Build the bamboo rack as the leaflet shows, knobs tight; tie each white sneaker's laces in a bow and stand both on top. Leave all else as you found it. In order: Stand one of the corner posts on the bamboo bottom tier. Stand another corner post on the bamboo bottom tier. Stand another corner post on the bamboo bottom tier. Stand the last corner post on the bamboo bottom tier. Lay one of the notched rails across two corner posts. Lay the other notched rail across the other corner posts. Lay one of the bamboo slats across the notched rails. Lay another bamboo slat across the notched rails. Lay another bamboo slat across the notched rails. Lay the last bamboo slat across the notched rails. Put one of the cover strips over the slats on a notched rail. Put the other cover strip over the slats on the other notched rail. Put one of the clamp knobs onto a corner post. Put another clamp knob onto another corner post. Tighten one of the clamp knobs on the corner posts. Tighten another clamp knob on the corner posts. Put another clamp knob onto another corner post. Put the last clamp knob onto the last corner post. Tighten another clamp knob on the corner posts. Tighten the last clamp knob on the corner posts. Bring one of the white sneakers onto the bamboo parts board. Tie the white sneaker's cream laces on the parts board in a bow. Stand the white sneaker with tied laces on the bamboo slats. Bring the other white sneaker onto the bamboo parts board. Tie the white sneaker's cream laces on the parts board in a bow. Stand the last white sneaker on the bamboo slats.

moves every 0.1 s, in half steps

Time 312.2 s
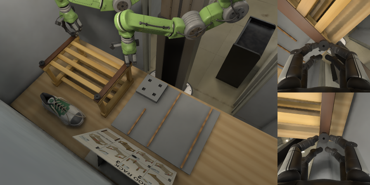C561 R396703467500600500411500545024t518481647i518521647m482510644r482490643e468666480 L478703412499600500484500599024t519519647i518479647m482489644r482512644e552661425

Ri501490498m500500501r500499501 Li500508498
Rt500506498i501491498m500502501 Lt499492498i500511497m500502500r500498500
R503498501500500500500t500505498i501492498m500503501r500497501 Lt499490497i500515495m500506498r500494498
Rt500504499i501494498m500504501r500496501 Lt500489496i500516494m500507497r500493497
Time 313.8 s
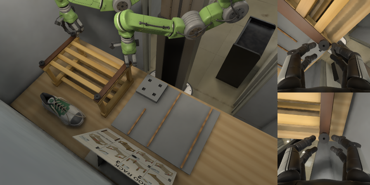C561 R396703467500600500411500545041t518472647i518528646m482527647r482473647e468666480 L478703412500600500485500599041t519528647i518472647m482473647r482527647e552661425

R503498501500488500500 L504500503500488500500
R499498503500462500500 L501500506500462500500
R493498504498434501500 L498498510500432500500
R488500502498406501500 L496498513500406500500
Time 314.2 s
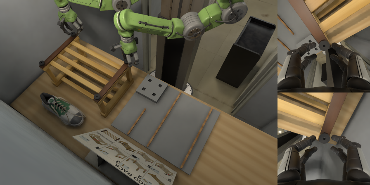C561 R395703467500600499401500513041t518472647i518528646m482528646r482473647e467664480 L478703413500600500452500588041t519528647i518472647m482472647r482528647e551662425

R487498500500390500500e493492499 L491498514500390500500e489512501
R486498498501384502500 L489500513500384500500e489502501
R486498494501384502500e495492498 L487500509498382501500e488496499
R488496490500382500500e495498498 L485498506499382503500e487496500
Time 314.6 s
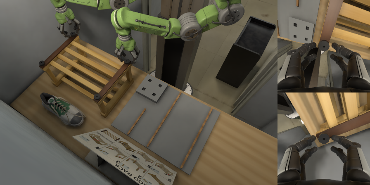C561 R391704466500600500425500434041t518472647i518528646m482528646r482473647e465662480 L475703416500600500402500522041t519528647i518472647m482472647r482528647e548663426

R494498488500382500500e492504497 L488500502501382502500e486498498
R494496485500384500500e494504497 L487498497501384502500e483498498
R498498483500384500500e494504497 L487498493500384500500e483500498
R502498483500382500500 L488498490500382500500e484502495
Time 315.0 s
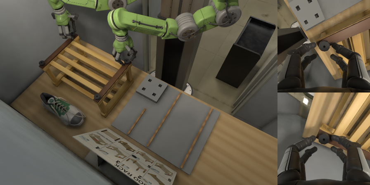C561 R390703463500600500500500400041t518472647i518528646m482528646r482473647e462662479 L471704415500600500419500441041t519528647i518472647m482472647r482528647e545663425

R505498484500382500500e501490497 L489498488499382503500e487500496
R509498486501384502500e501498497 L493498486499384503500e491498496
R513498486498384501500e504506498 L499500485500384500500e493500495
R516496487500384500500e500504500 L502498483500382500500e493502495
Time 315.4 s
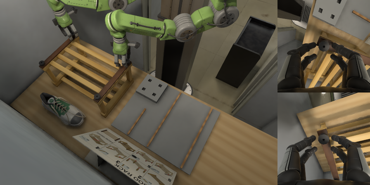C561 R391703460500600500576499435041t518472647i518528646m482528646r482473647e463661478 L470703412500600500492500400041t519528647i518472647m482472647r482528647e543663424

R518498491500382500500e514488502 L504498482500382500500
R518498495501382502500e517488502 L508498485501384502500
R520498499498382501500e515498503 L512498485499384503500e505502497
R521500502500384500500e513506504 L516502487498384501500
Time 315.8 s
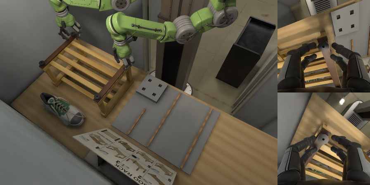C561 R395703459500600500599500515041t518472647i518528646m482528646r482473647e466660478 L471703408500600500570500428041t519528647i518472647m482472647r482528647e543665423

R519496506500384500500e513502504 L518498491500384500500
R518500509500382500500 L520502494500382500500
R514496511500384500500 L519498497500384500500
R514498513500384500500e509504504 L519498502501384502500e520482503
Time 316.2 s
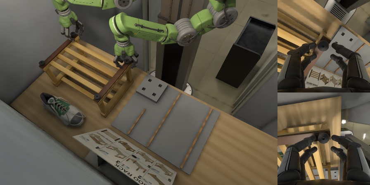C561 R398703460500600500554500584041t518472647i518528646m482528646r482473647e470659479 L474703407500600500600500505041t519528647i518472647m482472647r482528647e544668423

R511498517500384500500e506518503 L520498503501384502500
R507498519498382501500 L518500509500382500500
R504502516500402500500 L516502510500402500500
R500498509501444502500 L508498507498444501500
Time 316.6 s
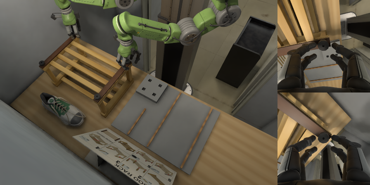C561 R398703464500600500482500598041t518472647i518528646m482528646r482473647e471659480 L477703408500600500569500572041t519528647i518472647m482472647r482528647e547668424

R502498504500478500500 L505500502500478500500
Re500510500 Le510468502
hold
hold
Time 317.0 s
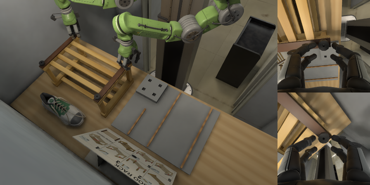C561 R398703464500600500477501597041t518472647i518528646m482528646r482473647e471659480 L477704408500600500566500575041t519528647i518472647m482472647r482528647e549665424

hold
Rt500506499i500496500m500495500r500505500 Lt500494500i500506500m500505500r500495500
Ri500490500m500490500 Lm500510500
Rt500506500m500495500r500505500 Lt500494500i500506500m500505500r500495500
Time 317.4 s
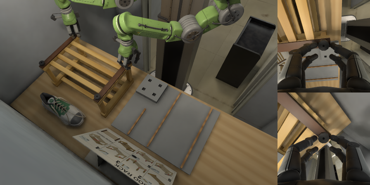C561 R398703464500600500478501597033t518476646i518525646m482524647r482476647e471659480 L477704408500600500566500575032t519524647i518476647m482476647r482525647e549665424

Rt500504500i500496500m500495500r500505500 Lt500494500i500506500m500505500r500495500
Rt500504500i500501500m500497500r500505500 Lm500503500r500495500
Rt500505499i500492498m500493498r500507498 Lt500496499i500507498m500505499r500495499
Rt500515494i500475490m500478491r500521491 Lt500487494i500520491m500518493r500483493
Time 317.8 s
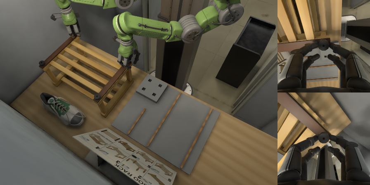C561 R398703464500600500478501597026t518479647i518521646m482516645r482483645e471659480 L477703408500600500566500575026t519520647i518479647m482483646r482518646e549665424

Rt500524489i500462481m500467482r500532483 Lt500481492i500529487m500525489r500476489
R504498498500512500500t500522490i500467484m500476487r500523488 L500498500500512500500t499485494i500523490m500516493r500485493
R503498494500538500500t500520492i500470487m500486494r500513494 L499496498500538500500t499488495i500519492m500503498r500497499
R503498489501568502500t500517494i500475490m500491497r500509497 L495498496500568500500t500490496i500516494m500499500r500501500
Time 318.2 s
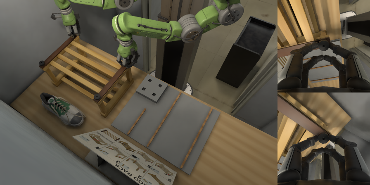C561 R398703463500600500489500599023t518481646i518519646m482505641r482494641e471660480 L477704408500600500574500567023t518519646i518480646m482495641r482507641e549664424

R502498486500594500500t500515495i500477492m500493498r500507498 L490498494500594500500t500492497i500514495m500498501r500503501
R497498486500610500500t500513496i500480493m500496499r500504499 L487498493500610500500i500513496m500497502r500503502
R494498488500616500500t500510497i500483495m500499500r500501500e486512494 L486498498500616500500t500492497
R492498488500618500500t500508497i500487496m500502501r500498501e488502495 L486498503500618500500r500501501e490486498
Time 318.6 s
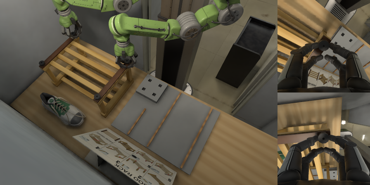C561 R397703460500600500569500573024t518480647i518520647m482506643r482493643e469664479 L473704407500600500599500487024t518520646i518480647m482491643r482510643e547660423

R490500489500618500500t500506498i500490497m500504501r500496501e488496495 L486498507501618502500e488496499
R487500493500616500500t500505499i500492498m500506502r500494502e487496496 L489498510500616500500i500512496e488500499
R487498497498618501500t500504499i500493498m500506502r500494502e485498497 L490498512500616500500e489496501
R486500503498618501500e486500498 L492498515500618500500e492498502
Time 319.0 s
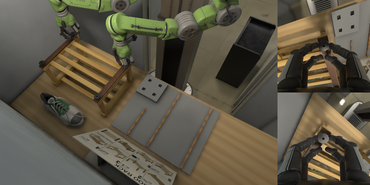C561 R394703458500600500600500496025t518479647i518520647m482512645r482487645e466663478 L470704409500600500556500417024t518520646i518480647m482491643r482510643e544659423

R487500505500618500500t500506498m500501500r500499500e486500498 L496498518500618500500e495500503
R488500508500618500500i500491498m500499500r500501500e486500498 L498498519500618500500e497498504
R490500512500616500500t500507498i500490497m500497499r500503499e488500499 L503498519500616500500e500498504
R492500515500616500500t500508497i500488496m500496498r500504498e489502501 L507498519500616500500e505500504
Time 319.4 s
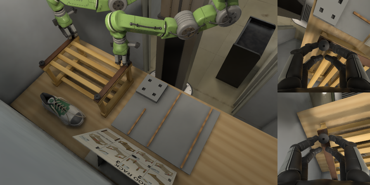C561 R391703460500600500563500422025t518479647i518520647m482511644r482488644e463663478 L470704412500600500474500403024t519520646i518480647m482491643r482510643e544659424

R495500516500618500500m500497499r500503499e495502503 L511498517500618500500e507502505
R498498519500618500500t501507498i500489497m500499500r500501500e497500504 L515498515499618498500e509504504
R503498519500618500500t501508498i500488496m500499500r500501500e503502505 L515498512499618498500e511504503
R507500519500616500500e505502506 L518498509500616500500e513504503
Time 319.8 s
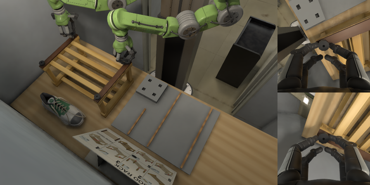C561 R390703464500600500482500402024t518480647i518520647m482509644r482490644e462663479 L472704415500600500410500456024t519520646i518480647m482491643r482510643e546660425

R511500517500616500500e509504504 L521498505500616500500e515502503
R513500516500618500500t500506498i499490497m500501500r500499500e512504505 L521498502500618500500e514502502
R515500512500618500500t500505499i499491498m500503501r500497501e513502504 L520498499500618500500e514504502
R518500509500618500500t500504499i500492498m500504501r500496501e515500503 L520498494500618500500e512504501
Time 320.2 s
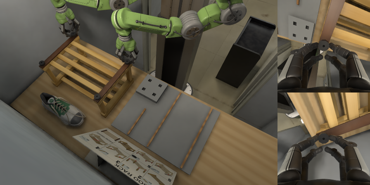C561 R392704467500600499414500449025t518480647i518521647m482510644r482488644e464663480 L476704415500600500408499539024t519520646i518480647m482491643r482510643e549661426

R519500506500616500500e515500503 L518498491499618498500e511504499
R520500503500618500500m500502501e515506503 L514498488499618498500e509500500
R520500499500616500500t500506498i500491497m500499500r500501500e512512501 L511498487500616500500e508496498
R517500498500596500500i500489497r500502500e507516501 L509498486500598500500
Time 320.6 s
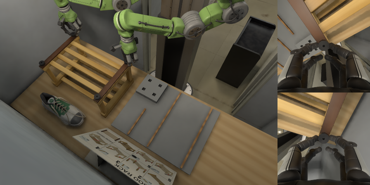C561 R396704467500600499405500530025t518480647i518520647m482512645r482487645e468664480 L478704413500600500468500595024t519520646i518480647m482491643r482510643e552661425

R510500497500552500500m500498499e502512499 L507498492500560500500
L505498497500526500500
Ri500490497 L503498501
hold
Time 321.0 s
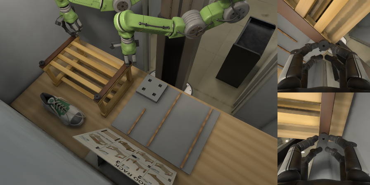C561 R396704467500600499410500543025t518479647i518520647m482511644r482488645e468666480 L478704412500600500486500599024t519520646i518480647m482491643r482510643e552659425

L503498501
hold
Rt500503499i500495499r500499500 Lt500496499i499507498
Rt500501500i500499500r500499500 Lt500499500i500501500
Rt500499500i500501500m500501500 Lt500501500i500499500m500499500r500501500
Rt500498500i500501500m500502500r500498500 Lt500501500i500498500m500498500r500502500
Rt500498500i500502500m500503500r500498500 Lt500502499m500497500r500503500
R503498501t500497500i500503500m500504500r500497500 Lt500503499i500497499m500496500r500504500
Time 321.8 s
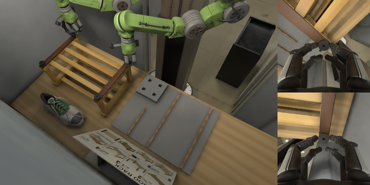C561 R396704467500600500410500543029t518477647i518522647m482512644r482486645e468666480 L478704412500600500486500599029t519522647i518477647m482490643r482512643e552659425

Rt500493500i500507500m500512502r500489501 Lt500507500i500494500m500487502r500511502
Rt500495500i500505500m500513502r500488502 Lt500505501i500495500m500486503r500512503
Rm500511502r500490502 Lm500488503r500511503
Rr500494501 Lm500493502r500507502
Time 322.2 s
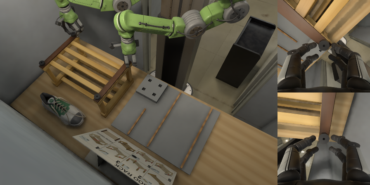C561 R396704467500600500409500542040t518472647i518528647m482523646r482477646e468666480 L478704412500600500486500599039t519528647i518473647m482478645r482522645e552659425

R501498502500488500500m500503500 L504500503500488500500m500496501
R496498502500462500500m500502500r500498500 L501500506500462500500r500502500
R492498502500432500500 L498498510498432501500
R489498501500406500500 L494498514498406501500r500501500
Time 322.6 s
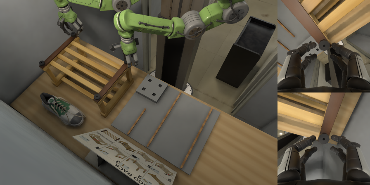C561 R395704467500600500402500517040t518472647i518528647m482527646r482472647e467664480 L478704413500600500460500592040t519528647i518472647m482473647r482527647e552661425

R487498500500390500500 L492498515501390502500
R487498497501384502500 L489498513501384502500e487512500
R487498493499384503500e499488498 L487500509500384500500e487500500
R490498489498382501500e489494497 L487500505500384500500e484498499
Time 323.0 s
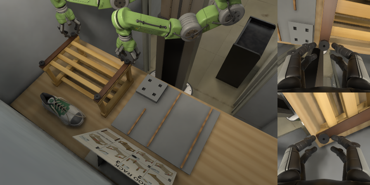C561 R392704467500600500414500448041t518472647i518528647m482527646r482472647e465660480 L476704415500600500410500543040t519528647i518472647m482473647r482527647e548663426

R494498488500382500500e488496495 L487500500501384502500e486500498
R494496485501384502500e490496494 L486498498501382502500e485498497
R499498485501384502500e495498494 L487498496500382500500e485498497
R503498485500384500500e497496495 L488498490498384501500e485502497
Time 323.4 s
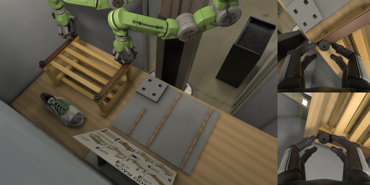C561 R390704463500600500494500400041t518472647i518528647m482527646r482472647e463660479 L472704415500600501413500451040t519528647i518472647m482473647r482527647e545663425

R507496483500384500500e500498496 L491498487498384501500e487500496
R510498484500382500500e503502496 L494498485501382502500e490498494
R513498486500382500500e505504497 L497498486501382502500e493498495
R515498490500384500500e509500500 L501500484500384500500e495502494
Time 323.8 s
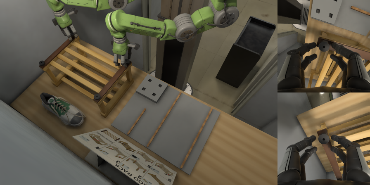C561 R391704460500600500563500423041t518472647i518528647m482527646r482472647e464659478 L470704413500600501470500405040t519528647i518472647m482473647r482527647e543663424

R518498491500384500500e512502501 L504500482500382500500e497502495
R520498494500382500500e513504503 L509498482498382501500e503500496
R520498499498382501500e514506502 L512498485498384501500e505500497
R520498503498384501500e515506503 L514498488501384502500e508500498
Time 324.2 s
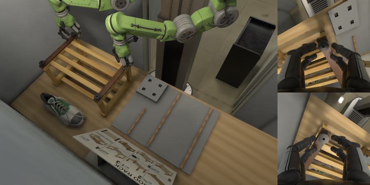C561 R394704458500600500600500508041t518472647i518528647m482527646r482472647e467660478 L470704408500600500561500421040t519528647i518472647m482473647r482527647e543663423

R520498508500384500500e513508504 L518500491501382502500e511498499
R519498510500382500500e513506504 L520500494500382500500e513500500
R515498512500382500500e512504505 L521500496500384500500e514500502
R512498514501382502500e512500505 L520498499498384501500e515500503
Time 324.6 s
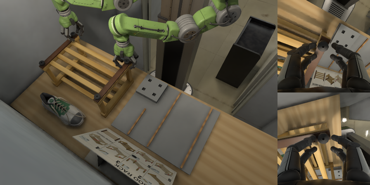C561 R398704460500600500560500580041t518472647i518528647m482527646r482472647e470661479 L474704407500600500600500494040t519528647i518472647m482473647r482527647e546663423

R508498516501384502500e509500504 L521498505500384500500e516500505
R506498517500384500500e505500504 L519500510501382502500e513506504
R504498516500402500500e502494504 L514500509501402502500
R503498510500444500500e501494502 L510500506500446500500
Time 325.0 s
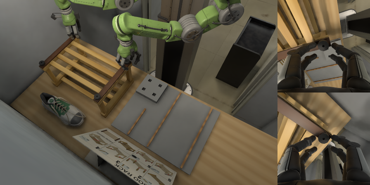C561 R398704463500600500484500599041t518472647i518528647m482527646r482472647e471661480 L477704408499600500574500568040t519528647i518472647m482473647r482527647e549665424

R502500504500480500500 L505498502500482500500
hold
L503500501500500500500
L503500501
hold
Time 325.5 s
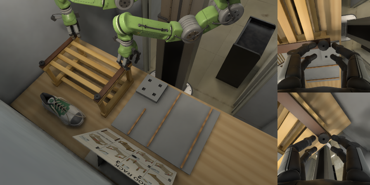C561 R398704464500600500475500597041t518472647i518528647m482527646r482472647e471661480 L477704408500600500568500573040t519528647i518472647m482473647r482527647e549665424

Rt500506499i500494499m500496500r500505500 Lt500494500i500505500m500505500r500495500
Rm500491500
Rt500506500i500494500m500494501r500505500 Lt500494500i500505500m500505500r500495500
Rt500504500i500495500m500496500r500505500 Lt500494500i500506500m500506500r500495500
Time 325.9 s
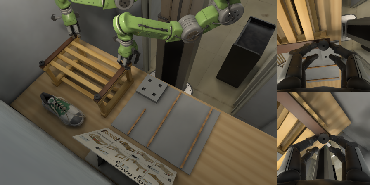C561 R398704464500600500475500597030t518477646i518523647m482521646r482477647e471661480 L477704408500600500568500573030t519522647i518476647m482477647r482523647e549665424

Rt500504500i500495500m500497500r500505500 Lt500498500i500503500m500502500r500498500
Rt500504499i500493498m500493498r500506498 Lt500491497i500514496m500513496r500488496
Rt500516494i500477490m500477491r500521491 Lt500482492i500526489m500523490r500476490
Rt500525488i500464481m500467482r500532483 Lt500481491i500528487m500524489r500476489
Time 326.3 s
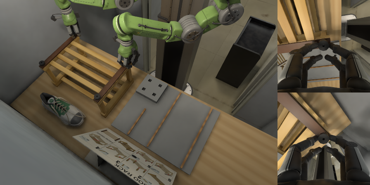C561 R398704464500600500475500597025t518480646i518521646m482512644r482486644e471661480 L477704408500600500568500573024t519519647i518479647m482490643r482511643e549665424

R504496498500512500500t500523489i500467483m500475486r500525487 L502498499500512500500t500482493i500526489m500514494r500486494
R504496495500538500500t500522491i500470486m500486493r500514493 L498498496500538500500t500485495i500521493m500505499r500496499
R503496492501566502500t500516494i500477491m500493498r500507498 L495496494500568500500t500487496i500518494m500502500r500498500
R503496487501594502500t500509497i500487496m500502502r500498502 L490498494500594500500t500489497i500515495m500500501r500500501
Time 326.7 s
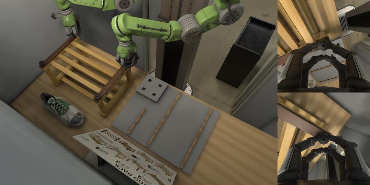C561 R398704462500600500510500600024t518481646i518520646m482505641r482493642e471662480 L476704407500600500589500545024t519519647i518479647m482494642r482507642e548663424

R499496485500610500500t500509498e488512495 L487498497500610500500t500491497i500512496m500497501r500503501
R494496485500616500500e487500493 L487498500500616500500t500493498i500510497m500495502r500505502e495486498
R491498487500616500500t500510497i500485496m500499500r500501500e488496495 L486498503500618500500t500495498i500508498m500493502r500506502e495498498
R490498489498618501500t500509497i500486496m500499500r500501500 L486498507500618500500t500496499i500507498m500493502r500506502e486492498
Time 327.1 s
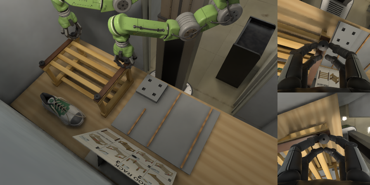C561 R396704459500600500581500559025t518480647i518521647m482507643r482492643e468663479 L472704407500600500593500463026t519519647i518478647m482488644r482512644e546660423

R488498495498618501500t500508497i500487496m500501500r500499500 L488500511500616500500t500497499i500506499r500505502e488488499
R487498497500618500500t500506498i500489497m500503501r500496501e487514496 L489500514500616500500i500507498e489494501
R487498500500616500500t500505499i500492498m500505502r500494502e485486497 L493498517500618500500t500495498i500508498m500500501r500501500e492498502
R486498503500616500500t500504499i500493498m500505502 L498498519500618500500t500494498i500510497m500502499r500498499e496498505
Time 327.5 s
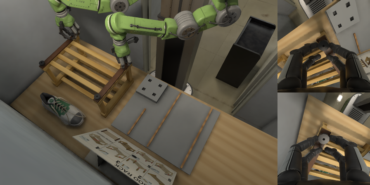C561 R393704459500600500599500488025t518480647i518521647m482509644r482489644e465665478 L470704409500600500544500410026t519520647i518478647m482485645r482516646e544659424

R488498508500618500500t500505498e488490499 L501500520500618500500t500493498i500510497m500503499r500497499e500502504
R490498512500618500500e491490500 L504500521500618500500e500504504
R491498514500618500500i500492497e492494502 L507498519500616500500r500498499e505504504
R494498514500618500500t501506498i500489496m500498499r500502499e495502503 L512500519499618498500e507506505
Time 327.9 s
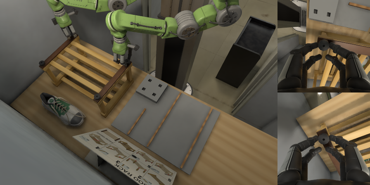C561 R390704461500600500547500412025t518480646i518521647m482512645r482486645e462663478 L470704413499600500451500413026t519520647i518479647m482488644r482513644e544659425

R498498517500616500500t501508497i500487495m500495498r500505498e497502504 L515500515499616498500e509504504
R500498518500618500500t500510497i500485496m500494498r500507498e502502504 L517498511500618500500i500508498r500501501e513502504
R505498518500618500500i500485495m500495498e505502504 L518498509500616500500m500499500e515504503
R509498518500618500500e507500505 L521500505500618500500t500494498i500508498e514506502
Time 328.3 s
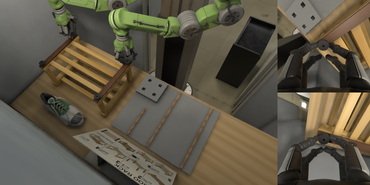C561 R390704465500600500464500407024t518481646i518521647m482507643r482492643e462663479 L473704416499600500402499480026t519520647i518478647m482487644r482513645e547660425

R513498516500616500500t500508498i500487496m500501500r500499500e512502505 L521500502499618498500t500495498i500508498m500498501r500502500e514504502
R515498512500616500500t501506498i500489497m500503501r500496501e513500504 L521500498499616498500i500507498m500498501r500502500e512506501
R516498510500618500500t501504499i500491498m500505502r500495502e515500503 L520500494499616498500m500498501e512506501
R518498509500616500500t500503499i500493498m500506502r500494502e515500503 L518500491500616500500t500494498i500509497m500501500r500499500e511502499
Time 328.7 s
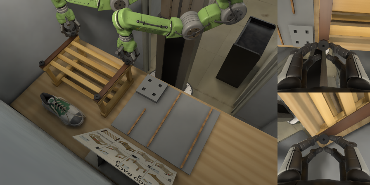C561 R393704467500600499406500466025t519480647i518521647m482510644r482488644e465664480 L477704415500600500420500560026t519520647i518478647m482485645r482515645e550661426

R521498505500616500500i500494498e515502503 L514498488500618500500t500492498i500512497m500504499r500496499e508500498
R521500501500618500500t500503499m500503501r500497501e513512503 L512500485500618500500t500491497i500513496m500505498r500495498e505496497
R517500498500598500500t500504498i500491497m500500501r500499500 L509500486499598498500i500512496e504492498
R511498499500556500500t500506498i500488496m500497499r500503499 L507498492499556498500t500493498i500510497m500500499r500500501e502492499
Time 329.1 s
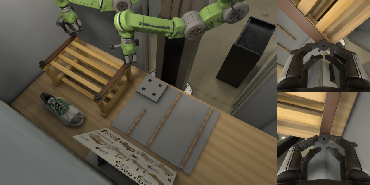C561 R396704467500600500406500534025t518480647i518522647m482513645r482485645e468666480 L478704412500600500478500597025t519520647i518479647m482490644r482511643e552661425

R507498501500522500500t500507498i500487496m500495498r500505498 L503498496500522500500t500494498i500508497m500497501r500503501e499496498
R504498500500506500500t500508498i500486496m500494498r500506498 L502500499500506500500
Rt500508497 Lt500494498i500507498m500497501r500503500
Ri500487496m500499499r500501499 Lt500493498i500508498m500499500r500501500
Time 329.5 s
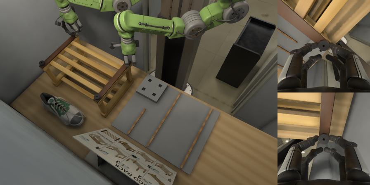C561 R396704467500600500410500544025t518481646i518521647m482508643r482490643e468666480 L478704412500600500488500599025t519520647i518479647m482488644r482513644e552660425

Rt500506498i500489497m500502501r500498501 Lt500491497i500511497m500502499r500497499
Rt500503499i500494498m500501500r500498500 Lt500495499i500506499m500502500r500498500
Rt500501500i500499500r500500501 Lt500499500i500501500m500500501r500500501
Rt500499500i500501500r500500499 Lt500501500i500499500m500498501r500503501
Rt500498500i500501500m500501500r500499500 Lt500502500i500498500m500497500r500503500
Rt500498500i500502500m500503500r500498500 Lt500502500i500498500m500496500r500504500
Rt500497500i500502500r500497501 Lt500503500i500497500m500496500r500504500
Rt500493500i500507500m500514502r500488502 Lt500506500i500493500m500490501r500510501
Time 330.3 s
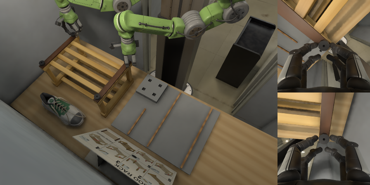C561 R396704467500600500410500543031t518478647i518524647m482510643r482488643e468666480 L478704412500600500488500599032t519523647i518476647m482484645r482517645e552660425

Rt500494500i500506500m500515503r500486503 Lt500505499i500496499m500490501r500510501
Ri500503499m500514503r500488502 Lm500491501r500508501
Ri500500499r500493501 Lr500505501
Rm500504501r500496501 Lm500497501
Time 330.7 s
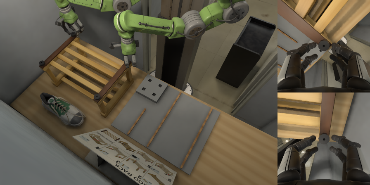C561 R396704467500600500410500543041t518472647i518529647m482525646r482475646e468666480 L478704412500600500488500599040t519528647i518472646m482474646r482526646e552660425

Rm500502500
R501498502500488500500 L504498503500488500500
R497498504500462500500m500501500 L501498506500462500500
R493498504500432500500 L498498510501432502500
